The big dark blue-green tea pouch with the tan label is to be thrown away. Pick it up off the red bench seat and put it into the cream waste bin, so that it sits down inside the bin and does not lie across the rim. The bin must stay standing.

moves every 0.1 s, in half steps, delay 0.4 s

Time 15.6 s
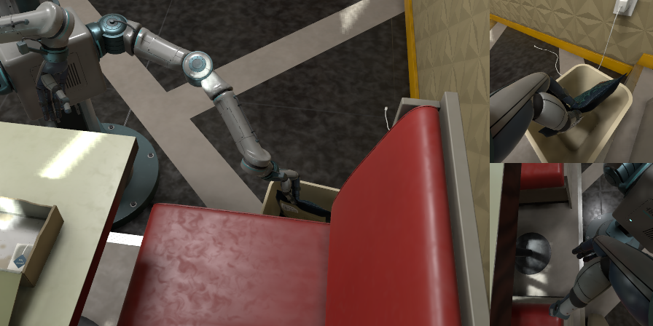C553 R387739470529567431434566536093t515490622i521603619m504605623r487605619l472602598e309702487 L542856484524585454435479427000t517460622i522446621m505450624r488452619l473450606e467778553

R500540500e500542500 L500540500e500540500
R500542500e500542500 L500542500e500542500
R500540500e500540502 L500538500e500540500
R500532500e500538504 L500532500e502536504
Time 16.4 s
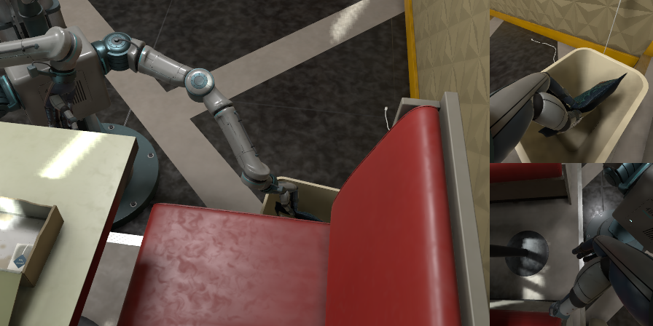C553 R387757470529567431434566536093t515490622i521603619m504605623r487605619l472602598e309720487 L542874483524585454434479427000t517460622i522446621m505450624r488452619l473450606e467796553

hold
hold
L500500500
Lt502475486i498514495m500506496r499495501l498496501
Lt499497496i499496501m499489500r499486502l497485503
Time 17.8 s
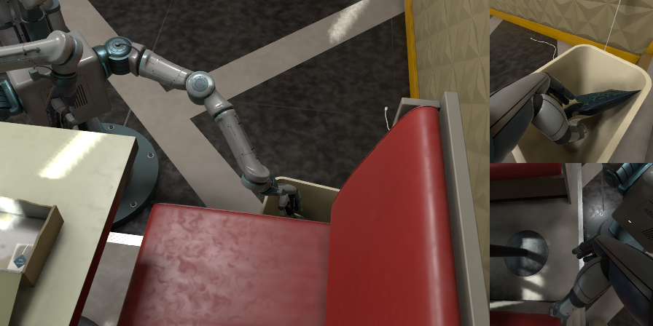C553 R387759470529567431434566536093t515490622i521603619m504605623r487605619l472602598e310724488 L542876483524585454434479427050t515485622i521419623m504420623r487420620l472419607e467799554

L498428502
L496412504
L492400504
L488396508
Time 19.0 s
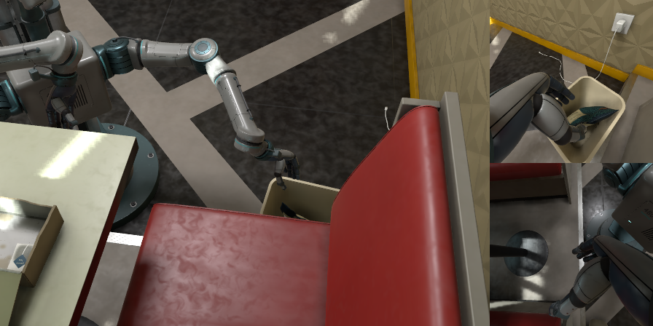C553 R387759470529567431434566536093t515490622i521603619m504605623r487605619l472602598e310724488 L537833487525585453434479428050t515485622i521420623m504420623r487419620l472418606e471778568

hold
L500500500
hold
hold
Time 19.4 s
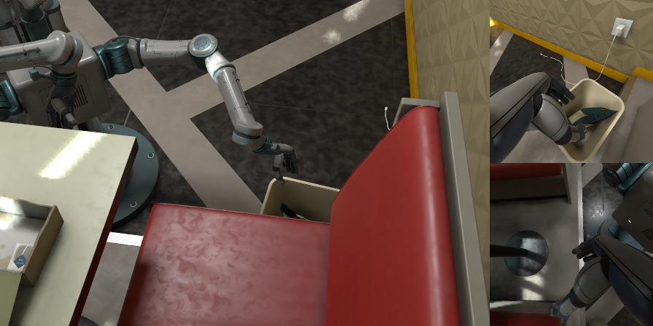C553 R387759470529567431434566536093t515490622i521603619m504605623r487605619l472602598e310724488 L536829488524585454434479427050t515485622i521420623m504420623r487419620l472418606e471776570

hold
hold
hold
hold
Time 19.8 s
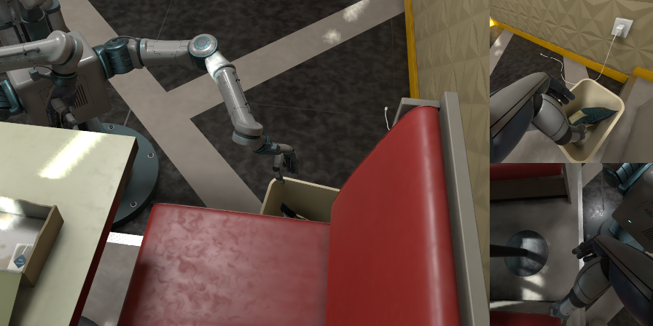C553 R387759470529567431434566536093t515490622i521603619m504605623r487605619l472602598e310724488 L536829488524585454434479427050t515485622i521420623m504420623r487419620l472418606e471776570

hold
hold
hold
hold
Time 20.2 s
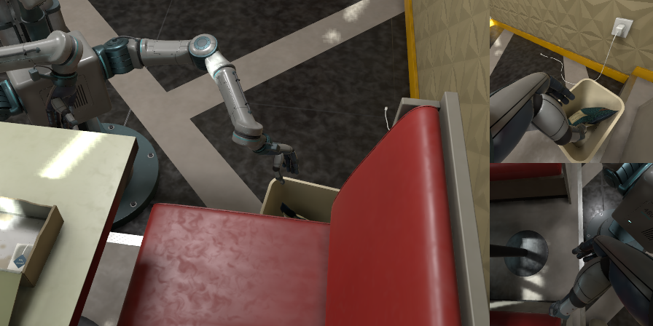C553 R387759470529567431434566536093t515490622i521603619m504605623r487605619l472602598e310724488 L536829488524585454434479427050t515485622i521420623m504420623r487419620l472418606e471776570

done
